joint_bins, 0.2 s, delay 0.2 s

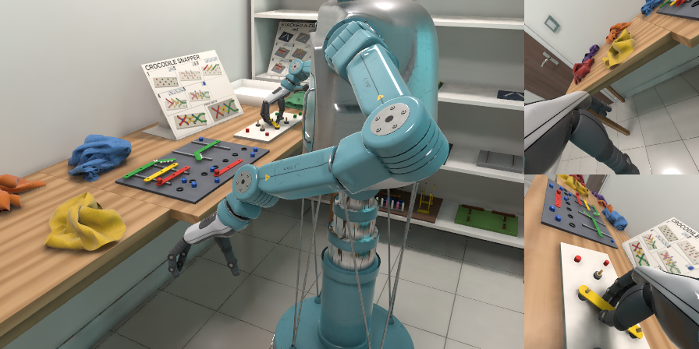R joints -38 47 45 87 97 -60 -62, 259 -581 30, 2 6 -100, 95 31 4, 15, tips 15 31 124, 24 60 126, 6 61 125. L joints -41 75 9 124 22 -38 57, 348 400 28, 0 0 -100, -100 0 0, 96, tips 15 12 123, 21 -106 124, 4 -106 125. Torso joints 309. Base. Camera 185 1133 569, 6 -91 -41, -100 -7 0

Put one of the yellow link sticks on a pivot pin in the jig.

128 128 128 128 128 128 128 57 128 126 128 128 130 128 128 131 128 128 128 128 128 128 128 128 255 128 128 128 128 128 128 128 128 128 128 128 128 128
